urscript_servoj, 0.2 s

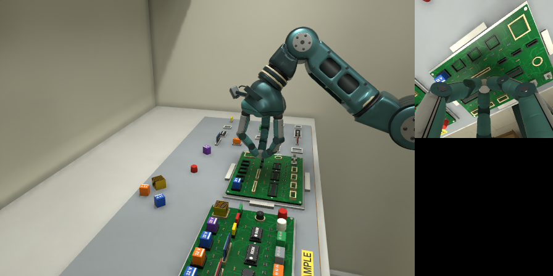R joints 26 11 116 23 -93 152, 446 -129 86, 1 1 -100, -98 -19 -1, 10, tips 0 -12 152, 12 7 152, -12 7 152. Torso joints 710. Base. Camera 560 524 388, 1 -92 -38, -100 -1 0
servoj([0.4541, 0.1891, 2.0321, 0.4032, -1.6201, 2.6470])
rq_move(237)
set_thumb([0.000, -0.012, 0.152])
set_index([0.012, 0.007, 0.152])
set_middle([-0.012, 0.007, 0.152])
set_torso([0.710])
set_base([0.000, 0.000, 0.0000])

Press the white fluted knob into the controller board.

servoj([0.5470, 0.0845, 2.1622, 0.3185, -1.6086, 2.7499])
rq_move(255)
set_thumb([0.000, -0.001, 0.145])
set_index([-0.003, -0.002, 0.143])
set_middle([0.003, -0.002, 0.143])
set_base([0.000, 0.000, -0.0002])
